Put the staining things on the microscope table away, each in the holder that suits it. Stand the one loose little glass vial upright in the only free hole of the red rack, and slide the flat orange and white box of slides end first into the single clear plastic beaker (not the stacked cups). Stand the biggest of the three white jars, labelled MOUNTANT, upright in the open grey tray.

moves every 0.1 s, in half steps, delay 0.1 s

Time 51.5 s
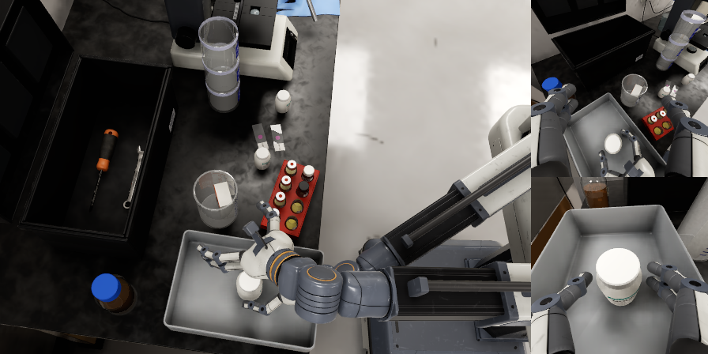C566 R498780311420558512515500599076t500453646i512546646m488546647e568737315 L491718322448561560576500565120t500569646i512432647m488432647e547685285

R516472498
R525456497
R532446496
R533438498
R533434498
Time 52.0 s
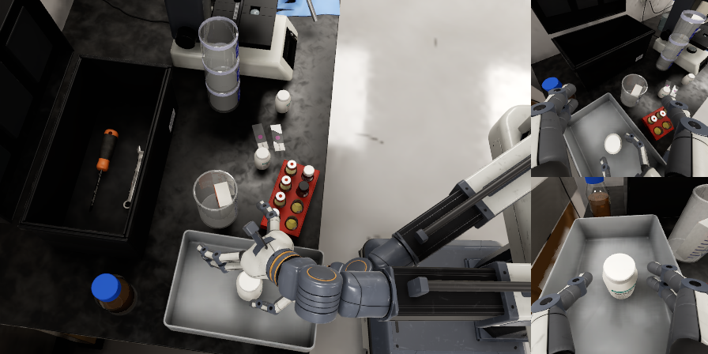C566 R503771310420558512514500599076t500453646i512546646m488546647e572730315 L491718322448561560576500565120t500569646i512432647m488432647e547685285

R528430497
R525430497
R518442497
R512458499
R506478501
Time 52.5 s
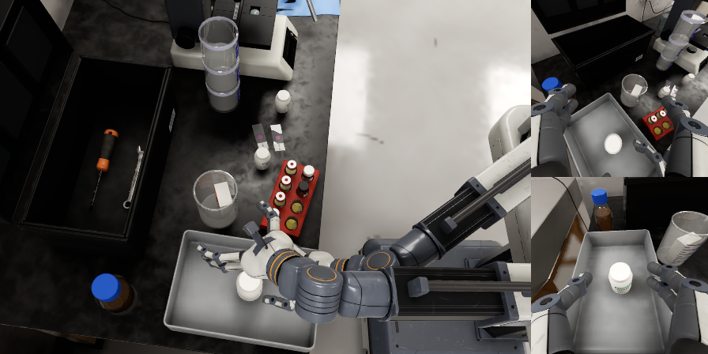C566 R509755309420558512514500599076t500453646i512546646m488546647e579717315 L491718322448561560576500565120t500569646i512432647m488432647e547685285

hold
hold
hold
hold
R503496500
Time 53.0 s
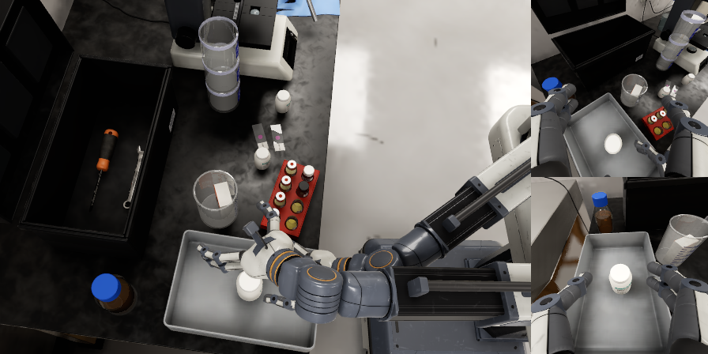C566 R509753309420558512515500599076t500453646i512546646m488546647e579715315 L491718322448561560576500565120t500569646i512432647m488432647e547685285

hold
hold
hold
hold
hold
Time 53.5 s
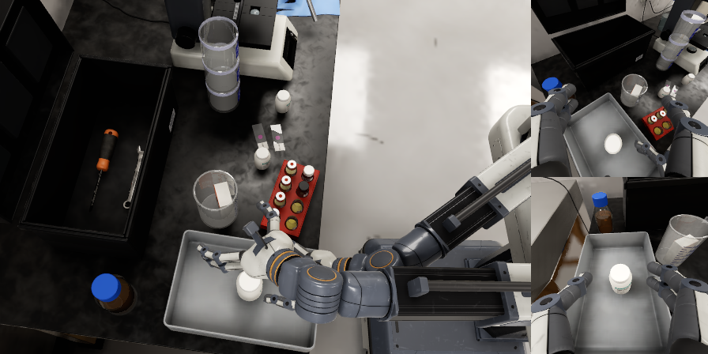C566 R509753309420558512515500599076t500453646i512546646m488546647e579715315 L491718322448561560576500565120t500569646i512432647m488432647e547684285

done
